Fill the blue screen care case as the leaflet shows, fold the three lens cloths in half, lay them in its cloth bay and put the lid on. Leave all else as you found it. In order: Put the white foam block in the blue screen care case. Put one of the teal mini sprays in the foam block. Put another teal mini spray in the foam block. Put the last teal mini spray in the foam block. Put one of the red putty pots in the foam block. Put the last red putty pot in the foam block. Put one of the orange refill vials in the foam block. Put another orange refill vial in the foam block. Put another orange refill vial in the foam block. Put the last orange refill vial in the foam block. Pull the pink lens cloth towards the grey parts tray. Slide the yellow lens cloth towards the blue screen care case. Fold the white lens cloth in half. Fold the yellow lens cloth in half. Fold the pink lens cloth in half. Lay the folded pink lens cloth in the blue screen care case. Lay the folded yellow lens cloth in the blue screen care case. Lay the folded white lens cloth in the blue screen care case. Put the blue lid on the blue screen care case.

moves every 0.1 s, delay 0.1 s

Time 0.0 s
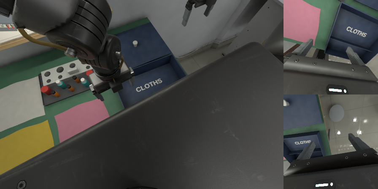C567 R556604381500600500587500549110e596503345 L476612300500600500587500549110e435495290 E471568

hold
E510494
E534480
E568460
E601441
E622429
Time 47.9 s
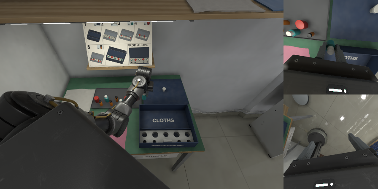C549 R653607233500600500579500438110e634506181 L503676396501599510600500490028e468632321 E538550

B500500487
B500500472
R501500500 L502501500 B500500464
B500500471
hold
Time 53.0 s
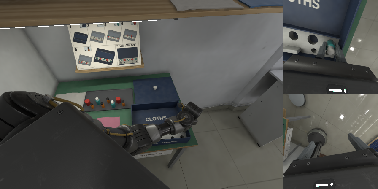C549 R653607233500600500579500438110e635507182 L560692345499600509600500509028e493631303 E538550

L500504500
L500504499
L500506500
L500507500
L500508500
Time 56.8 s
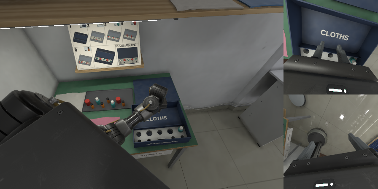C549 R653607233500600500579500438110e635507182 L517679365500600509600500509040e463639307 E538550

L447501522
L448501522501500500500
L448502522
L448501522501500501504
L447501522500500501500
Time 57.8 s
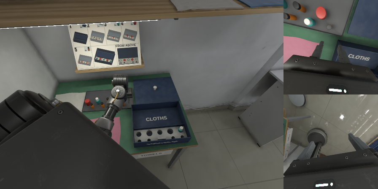C549 R653607233500600500579500438110e635507182 L468680386499600510600500509045e450640307 E538550

L456506519501500500503
L462512516
L474520511
L484525506
L493526503
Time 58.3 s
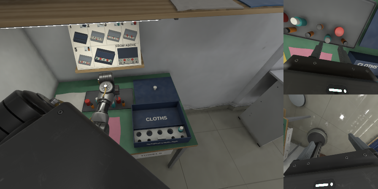C549 R653607233500600500579500438110e635507181 L448684395500599510600499509048e448638312 E538550

L497522501
L499519501
L500517500
L500515500
L500513499
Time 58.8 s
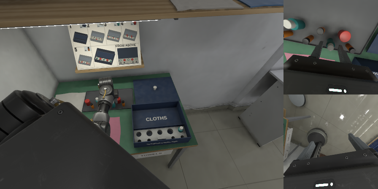C549 R653607233500600500579500438110e635507182 L446695396499599511600500509048e450638313 E538550

L500508499
hold
L500500500
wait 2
L500500500500500500494
hold
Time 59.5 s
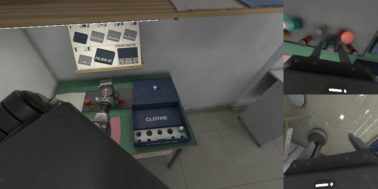C549 R653607233500600500579500438110e635507182 L446698396499599511600500509048e451638313 E538550

hold
L500500500500500500494
hold
L500500500500500500494
hold
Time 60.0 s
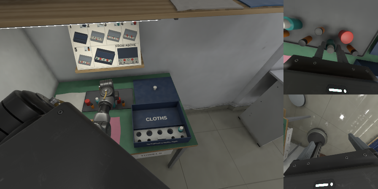C549 R653607233500600500579500438110e635507182 L446698396499599511600500509036e451638313 E538550

L500500500500500500494
hold
hold
hold
L499500500500500500494
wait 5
Le495500500
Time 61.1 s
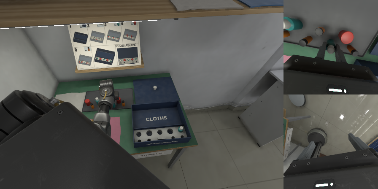C549 R653607233500600500579500438110e635507182 L446698396499599511600500509028e450638313 E538550

hold
Le492500499
L501496500
L500490500
L500483500
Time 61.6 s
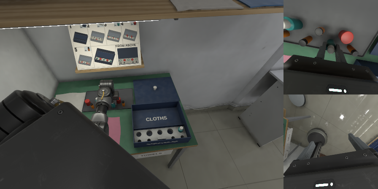C549 R653607233500600500579500438110e635507182 L446698396499599511600500509028e448639312 E538550

L500478500
L500471500
L500465500
L502461498
L506460496
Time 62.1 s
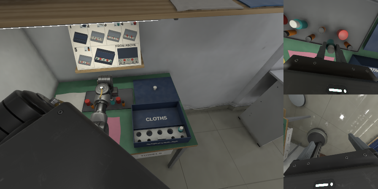C549 R653607233500600500579500438110e635507182 L446687396499599511600500509028e448639312 E538550

L519469488499500500500
L532483479
L543495471
L547500468
L548501468
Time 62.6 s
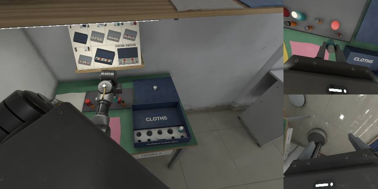C549 R653607233500600500579500438110e635507181 L456675389499599510600500509028e450640308 E538550

L547501468
L547501468e509506480
L548501468
L548501468
L548501467
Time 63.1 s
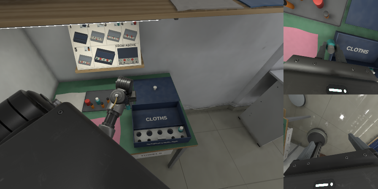C549 R653607233500600500579500438110e635507182 L479675374499599511600500509028e453643298 E538550

L548501468
L548501468
L548501468
L547501468
L547501469
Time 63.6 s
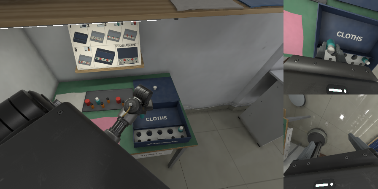C549 R653607233500600500579500438110e635507182 L501675358498599511600501509028e455644294 E538550

L546501469
L544501471
L537502475
L527507482
L517515489
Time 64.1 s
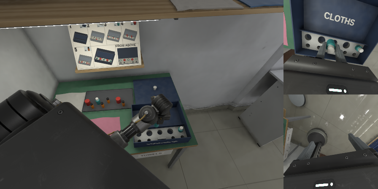C549 R653607233500600500579500438110e635507182 L522676344499599511600500509028e461643295 E538550

L507521495
L502522498
L500520500
L500518500
L500516500
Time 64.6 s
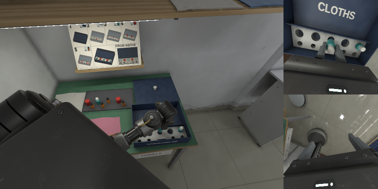C549 R653607233500600500579500438110e635507182 L526685341499599510600500509028e462643294 E538550

L499515500
L500510500
hold
L500500500
hold
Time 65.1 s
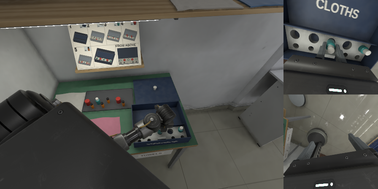C549 R653607233500600500579500438110e635507182 L526691341499599510600500509028e461643294 E538550

hold
L500501501
L501502501
L502503501
L502503501
L501504500
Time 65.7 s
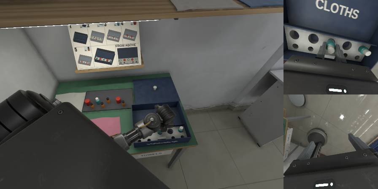C549 R653607233500600500579500438110e635507182 L527691341499599510600500509028e462643294 E538550

L500504500
L499505500
L499505500
L499507500
L500509500
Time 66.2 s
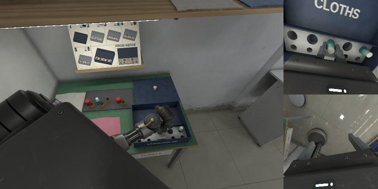C549 R653607233500600500579500438110e635507182 L527693341499599510600500509028e462643294 E538550

L500509500
L500508500
L500506500
L500506500
hold
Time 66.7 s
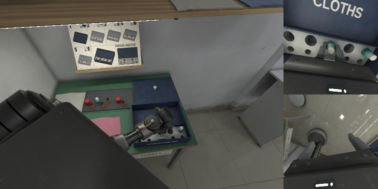C549 R653607233500600500579500438110e635507182 L527697341499599510600500509028e462643294 E538550

L500501500
hold
hold
L500500500500500500511
hold
hold
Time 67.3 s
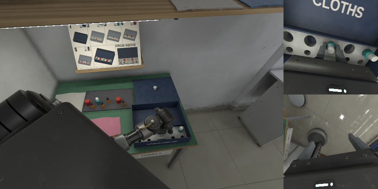C549 R653607233500600500579500438110e635507182 L527698341499599510600500509036e462643294 E538550

hold
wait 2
L499494500
L499487500
L500479500
L500474500
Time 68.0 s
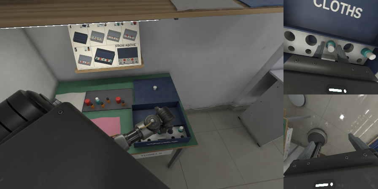C549 R653607233500600500579500438110e635507182 L527695341499599510600500509039e462643294 E538550

L500470501
L497470503
L490472509
L480475515
L467483521501500501500
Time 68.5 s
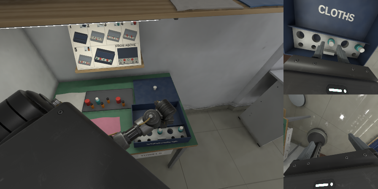C549 R653607233500600500579500438110e635507182 L525682343499599510600500509039e462643295 E538550

L457492525
L451498527502500501500
L449500527502500500500e482503492
L450500527e484502492
L450500527502500501500e486501494
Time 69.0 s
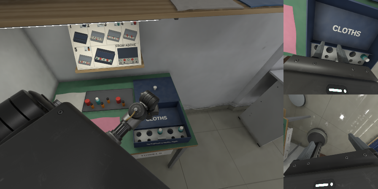C549 R653607233500600500579500438110e635507181 L504678355499599513600500509039e455644293 E538550

L450499528503500501500
L449500527
L449500528502500500500
L450500527502500501500
L449499527502500501500
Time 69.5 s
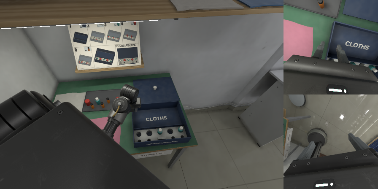C549 R653607233500600500579500438110e635507182 L481678368499599515600500508039e450644291 E538550

L450499527503499501500
L450499528
L450500528502500501500
L449499528502500501500
L449499527502500501500
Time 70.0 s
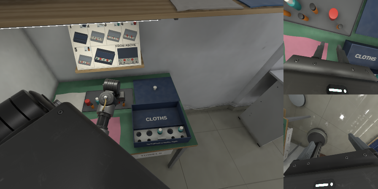C549 R653607233500600500579500438110e635507182 L457678381498598518600500509039e449644295 E538550

L450499527502500500500
L450499528503500500500
L450499528
L451500527502500501500
L454501525502500501500
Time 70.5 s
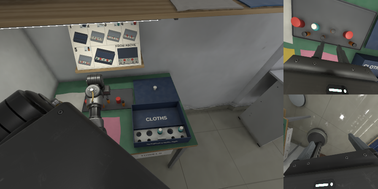C549 R653607233500600500579500438110e635507182 L433678394499598522600500509039e448641306 E538550

L459505522502500501500
L469512517
L479519511
L489522505
L495521502
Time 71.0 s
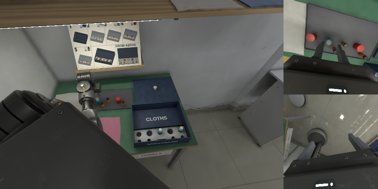C549 R653607233500600500579500438110e635507181 L418683403498597523600500508039e442637315 E538550

L499519500
L500517500
L500516500
L500513500
L500508500
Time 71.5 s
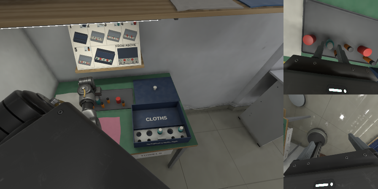C549 R653607233500600500579500438110e635507182 L417692403498597523600500509039e440637316 E538550

hold
hold
L500500499
hold
hold
L500500500500500500494
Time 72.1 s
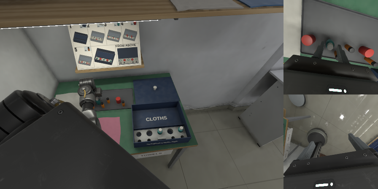C549 R653607233500600500579500438110e635507182 L417693403498597524600500509039e440637315 E538550

hold
hold
L500500500500500500494
hold
L500500500500500500494
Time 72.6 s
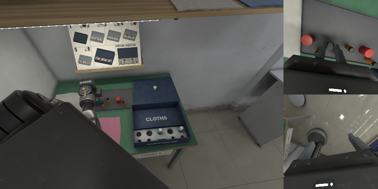C549 R653607233500600500579500438110e635507182 L417693403498597524600500509028e440637315 E538550

hold
L500500500500500500494
hold
L500499500500500500494
hold
hold
L500500500
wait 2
L499494500
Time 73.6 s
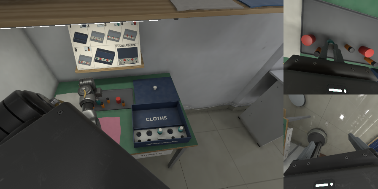C549 R653607233500600500579500438110e635507182 L417693403498597524600500509018e440637315 E538550

L499488500
L500481500
L501476500
L500468500
L501462499
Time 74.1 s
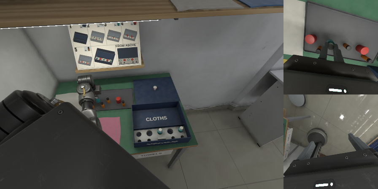C549 R653607233500600500579500438110e635507182 L417686403498597524600500509018e441637315 E538550

L504459497
L511462491
L523475481
L535489471
L543499464
